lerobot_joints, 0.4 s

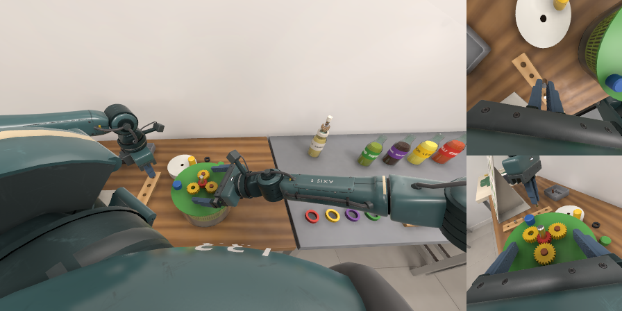R joints 83 -9 -118 83 -4 6 -95, 304 285 974, -19 87 -46, 98 22 2, 110. L joints 89 111 -109 122 -101 73 -2, 244 481 955, 1 0 -100, -25 -97 -1, 10. Torso joints 482. Base. Head 34 46. Camera 96 46 1411, 58 39 -72, 56 -83 0
{"right_j1.pos": 82.7, "right_j2.pos": -9.2, "right_j3.pos": -118.2, "right_j4.pos": 83.4, "right_j5.pos": -3.8, "right_j6.pos": 5.9, "right_j7.pos": -95.0, "right_grip.pos": 100, "left_j1.pos": 89.1, "left_j2.pos": 110.7, "left_j3.pos": -108.7, "left_j4.pos": 122.3, "left_j5.pos": -100.8, "left_j6.pos": 72.8, "left_j7.pos": -1.6, "left_grip.pos": 9, "t1.pos": 482.2, "forward.pos": 0.0, "left.pos": 0.0, "turn_left.pos": 0.0, "pan.pos": 34.4, "tilt.pos": 45.8}

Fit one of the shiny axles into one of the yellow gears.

{"right_j1.pos": 82.6, "right_j2.pos": -9.2, "right_j3.pos": -118.2, "right_j4.pos": 83.4, "right_j5.pos": -3.9, "right_j6.pos": 5.9, "right_j7.pos": -95.1, "right_grip.pos": 100, "left_j1.pos": 91.2, "left_j2.pos": 96.5, "left_j3.pos": -103.0, "left_j4.pos": 120.3, "left_j5.pos": -96.3, "left_j6.pos": 79.3, "left_j7.pos": 19.8, "left_grip.pos": 0, "t1.pos": 482.4, "forward.pos": 0.0, "left.pos": 0.1, "turn_left.pos": 0.0, "pan.pos": 34.3, "tilt.pos": 45.8}
